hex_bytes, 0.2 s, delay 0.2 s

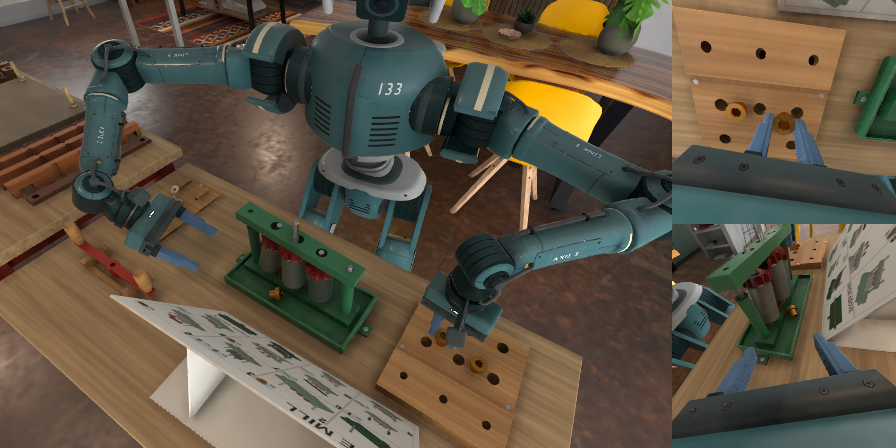R -239 559 468, 84 53 -12, -15 1 -99, 80. L 223 598 313, 0 100 -2, -78 1 62, 29. Base. Camera 1475, 3 72 70, 100 -5 0

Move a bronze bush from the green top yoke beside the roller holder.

8008008008008008004657F87F98498007FA80EC1F800800800
